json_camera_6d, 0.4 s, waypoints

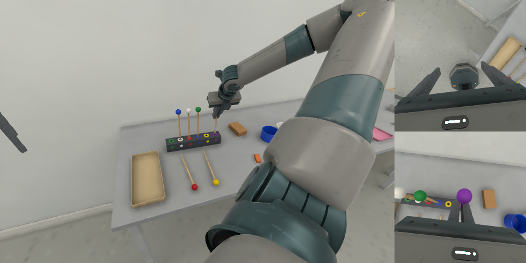R 90 -78 806, -13 40 91, 97 -14 20, 6. L -448 69 339, 0 80 60, 56 -50 66, 128. Camera 582, 0 -80 -60
{"right": {"position": [0.090, -0.078, 0.806], "rotation": [-0.209, -0.907, 0.365, 0.970, -0.144, 0.198], "gripper": 0.006}, "left": {"position": [-0.448, 0.069, 0.339], "rotation": [-0.826, -0.338, 0.451, 0.563, -0.496, 0.661], "gripper": 0.128}}

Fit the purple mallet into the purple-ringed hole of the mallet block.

{"right": {"position": [0.090, -0.067, 0.811], "rotation": [-0.215, -0.903, 0.373, 0.969, -0.149, 0.199], "gripper": 0.000}, "left": {"position": [-0.448, 0.069, 0.339], "rotation": [-0.826, -0.339, 0.450, 0.563, -0.496, 0.661], "gripper": 0.128}}
